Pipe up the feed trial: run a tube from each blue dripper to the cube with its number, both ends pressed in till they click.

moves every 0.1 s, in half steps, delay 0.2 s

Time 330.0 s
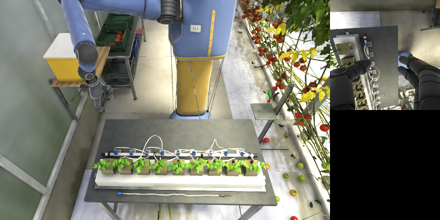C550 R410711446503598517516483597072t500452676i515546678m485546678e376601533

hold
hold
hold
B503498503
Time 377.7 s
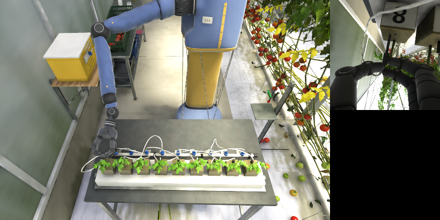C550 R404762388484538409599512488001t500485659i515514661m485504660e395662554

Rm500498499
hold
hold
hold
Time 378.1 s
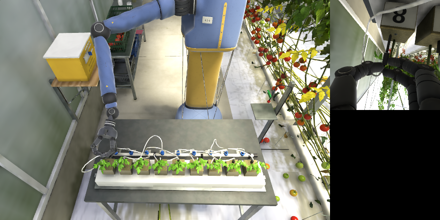C550 R404762388484538409599512488002t500485659i515514661m485504660e395662554

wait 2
R516498497486498503500
R526500493476498507500
R520502499478500507500t500504498m500497498
R510502504484500503500t500505498i500495498m500496498
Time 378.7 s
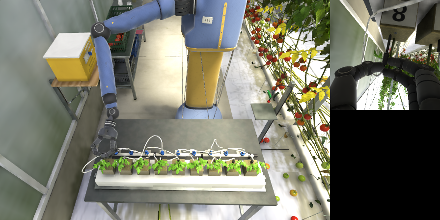C550 R405762387485534407599512488002t500485659i515514661m485504660e396664553

R504506508488500501500i500494497
R502506508490500502500i500495498
R502504508490502500500t500504498i500496498m500498498
R502502506488502495500
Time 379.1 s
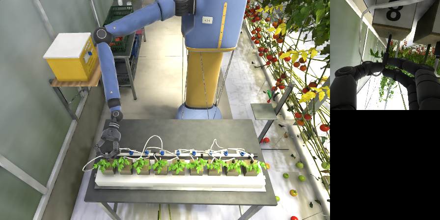C550 R407763387484522404598513486002t500485659i515514661m485504660e398670551

R504504504488502493500i500495498m500497498
R504506504490500494500t500505498
R504508502494500496500m500496498
Rt500506497i500494497m500495497
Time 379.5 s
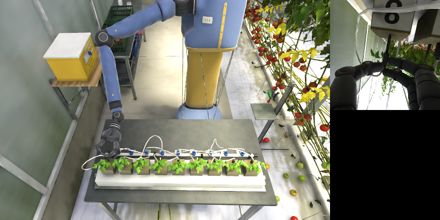C550 R407764388483515403598509484002t500485659i515514661m485504660e399674550

Rt500507497
R502506504
Ri500494497m500495497
R502498504
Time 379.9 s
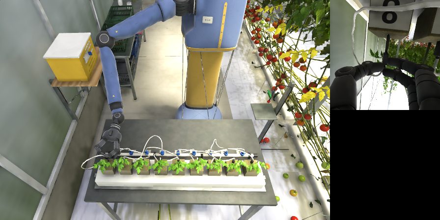C550 R407764388483513402598507484001t500485659i515514660m485504660e400675549

R502488504e500496498
R500480502506500500500e496480500
R498476500512500501500t500506497
R496482502520500499500t500505498i500495498m500496498
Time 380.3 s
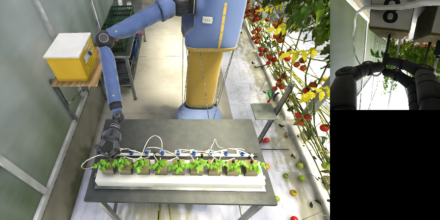C550 R407763388483514402598507484001t500485659i515514661m485504660e399674550

R492492502526498499500m500497498
R490496500528498499500t500505497m500496497
R492500500524500499500t500506497i500494497
R496498500516500499500i500493497m500495497
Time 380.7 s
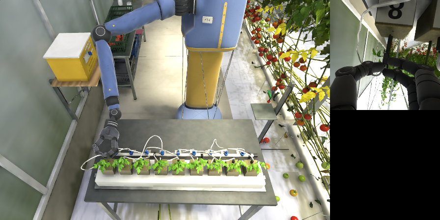C550 R405762388484529406599509486001t500485659i515514661m485504661e396667553

Rt500507496
Rt500506497i500494497
Rt500504498i500495498m500497498
R502496502i500496498m500498499
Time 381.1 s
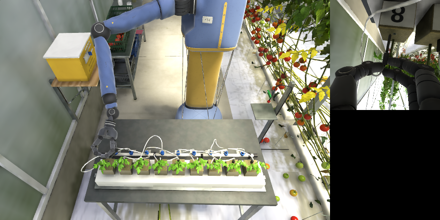C550 R404762387484538409599510487001t500486659i515514661m485504660e395663554

R502496502
hold
Rt500503498
hold
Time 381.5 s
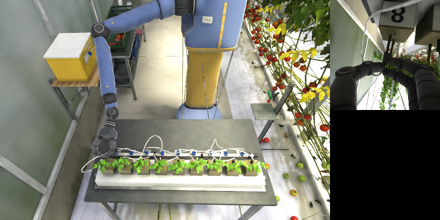C550 R404762387484538409599510487002t500485659i515515661m485504661e395663554

hold
R514498495486498505500
R523498487475498511500
R518504495478500509500t500504498i500495498m500497498
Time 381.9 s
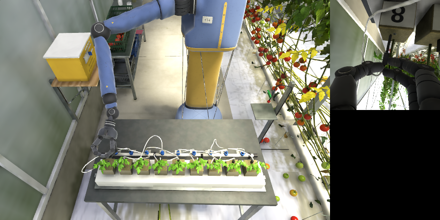C550 R404762387484536408599510487002t500485659i515515661m485504661e395662554

R510504504484500503500t500505498m500496498e513530483
R504504510488500501500t500506497i500494497e511522487
R504502508490500502500t500505498
R504504508490500500500t500504499i500495498m500498499
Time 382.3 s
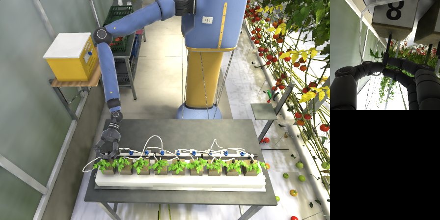C550 R407763386484522404598513486002t500485659i515515661m485504660e398669551

R502504506490502496500
R502504504488502493500
R504504504488500493500t500504498m500497498
hold
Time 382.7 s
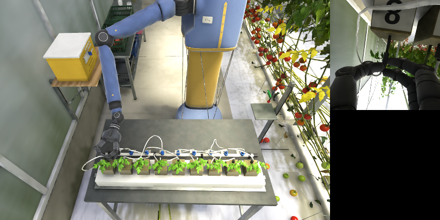C550 R407765387483516403598510485002t500485659i515515661m485504661e399673549

hold
hold
hold
R504498508492502502500t500507496i500493496m500494496
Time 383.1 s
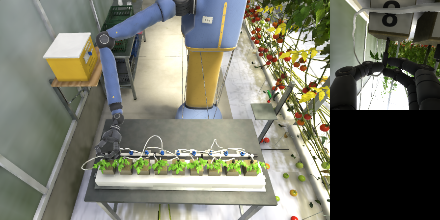C550 R407765387484513402599507484002t500485659i515514661m485505661e400676549

R505500514486502501500t500511494i500490495m500491495
R505510514486500503500t500514491i500487492m500488492
R504518510488500503500t500516489i500485491m500487491
R504526508492500502500t500518488i500483490m500486490
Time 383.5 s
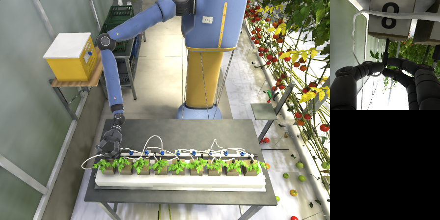C550 R407766389483506402598506483000t500486658i515514661m485503660e401678548

R504532506t500520486i500481489m500484489e521530479
R504534502t500522485i500479488m500482488
R504544504t500524482i500477486m500481486
R504550504
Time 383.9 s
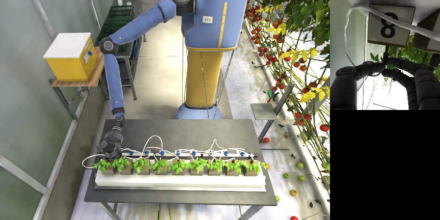C550 R407769390483501401598507483000t500487658i515513660m485502659e404684545

R504542504
R506530506
R506528506
R504514506
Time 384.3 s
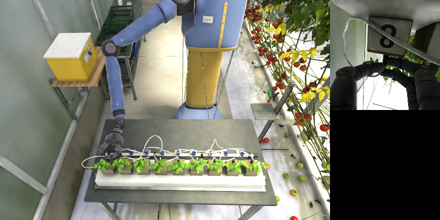C550 R407774390483501401598506483000t500487658i515513660m485502659e406688544

R504500506
R506496506
hold
hold
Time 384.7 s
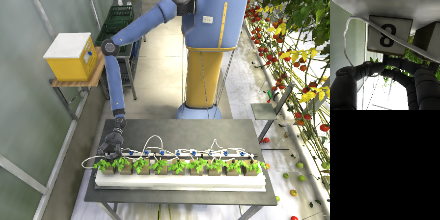C550 R407773389483502401598506483000t500487657i515513660m485502659e406687544

Rt500524483m500482487
Rt500517488i500485490m500490491
Rt500502497i500498497m500507498
Rt500491501i500508500m500518501
Rt500489502i500509500m500520502
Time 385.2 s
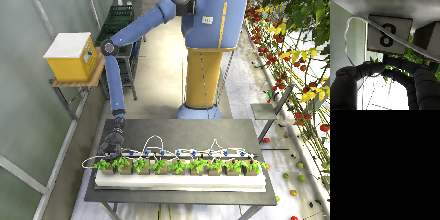C550 R407773390483502401598507483000t500487658i515513660m485502659e405687545

Rt500489502i500509500m500517502
Rt500494501i500505500m500507501
Rt500499500i500501500
Rm500499500
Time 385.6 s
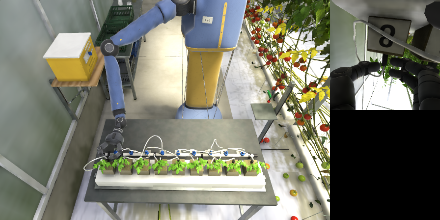C550 R408774390483502401598507483023t500476659i515522660m485522660e405687545

R502494502
R502492506
R503490514
R505486520
R509480526e492488508
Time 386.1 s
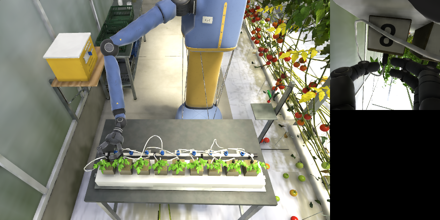C550 R408773391483502401598507483023t500476659i515522660m485522660e405687545

R513476531
R522472535
R532466544502498500500
R549464553504498498500
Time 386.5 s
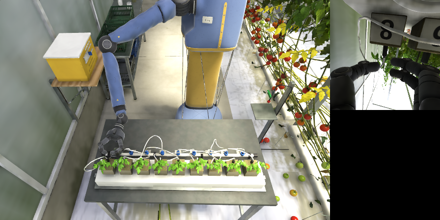C550 R410769397483502402598507483023t500477659i515522660m485522660e402683549

R563464557504496498500t500496500i500504500m500504500e478472531
R577466558506494498500t500487500i500513500m500513500
R587472556508494498500t500485507i500521513m500521513
R591478557506494498500t500479516i500524517m500524517e486502535
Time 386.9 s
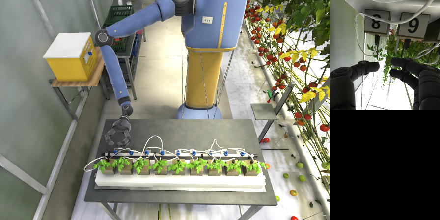C550 R421762408485506401599506485026t500475659i515524660m485524660e396676557

R591484555506494498500t500476516i500526515m500526515e488508535
R593486555508494498500t500479510i500519507m500519507e493504522
R596488553508494498500e498500508
R594492553506494496500e500504502
